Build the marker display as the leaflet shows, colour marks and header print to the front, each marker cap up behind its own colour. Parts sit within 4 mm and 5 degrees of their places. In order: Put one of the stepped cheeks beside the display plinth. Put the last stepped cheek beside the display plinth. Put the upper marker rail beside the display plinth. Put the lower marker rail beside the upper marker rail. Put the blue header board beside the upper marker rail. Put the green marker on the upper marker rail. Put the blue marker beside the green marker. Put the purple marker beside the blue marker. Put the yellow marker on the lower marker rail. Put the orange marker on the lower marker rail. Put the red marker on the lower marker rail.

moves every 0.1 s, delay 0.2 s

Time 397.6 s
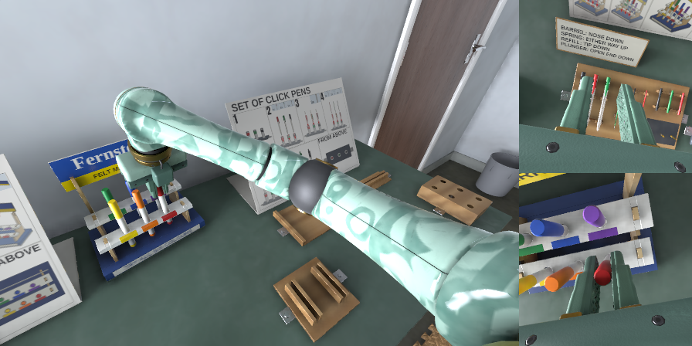C537 R443590349477594526575500566013e523569326 L367563228477591535584500555026e390543142 E467537

R500501500
hold
R500501500500500500517
hold
hold
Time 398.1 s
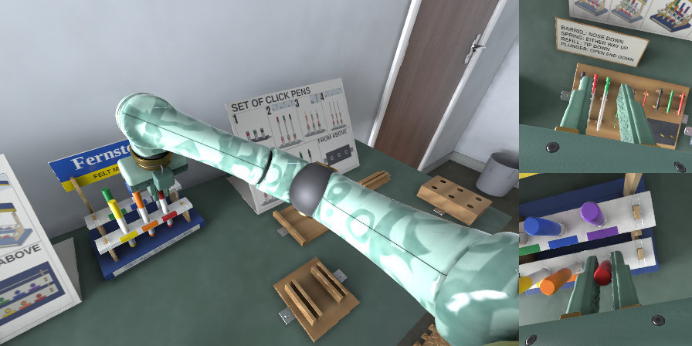C537 R443591349477594526575500566025e523569326 L367563228477591535584500555026e390543142 E467537

hold
hold
hold
hold
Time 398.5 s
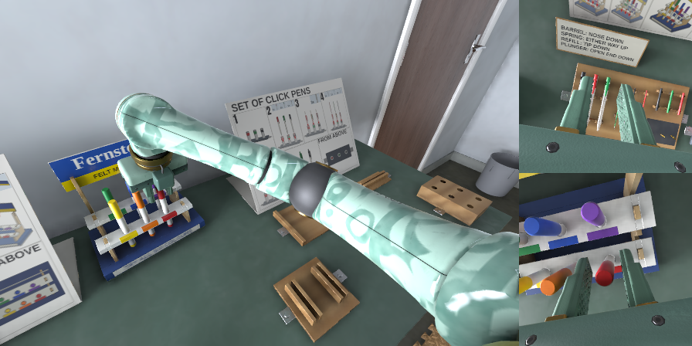C537 R443591349477594526575500566030e523569326 L367563228477591535584500555026e390543142 E467537

R503486497
R507471494
R514462494
R523463495500500500520
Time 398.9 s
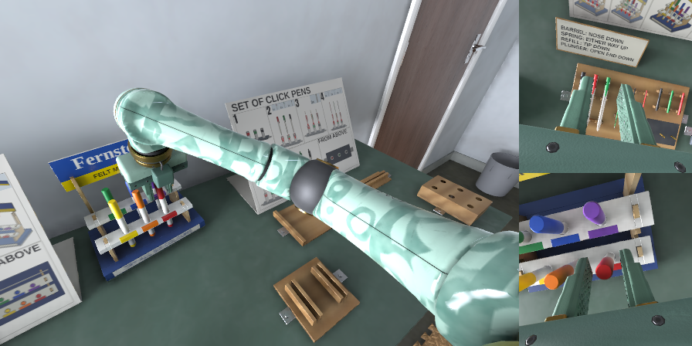C537 R444585348477594526575500566030e523566327 L367563228477591535584500555026e390543142 E467537

R537470498
R549478500499500500500
R556484501e550482512
R557486501e551483508
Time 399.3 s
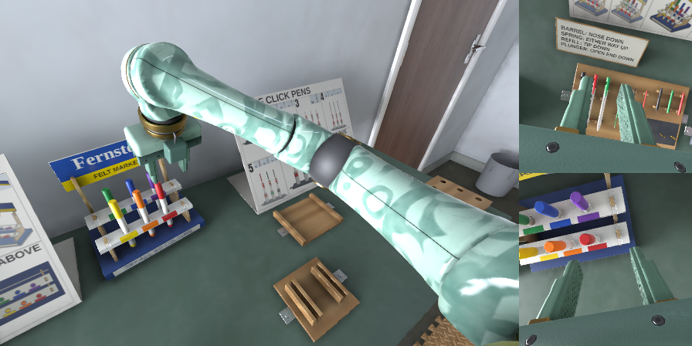C537 R458571347476593527575500566050e536557333 L367563228477591535584500555026e390543142 E467537

R557486500e552482505
R556487500e551481501
R548489501e544483498
R538491501e534485497
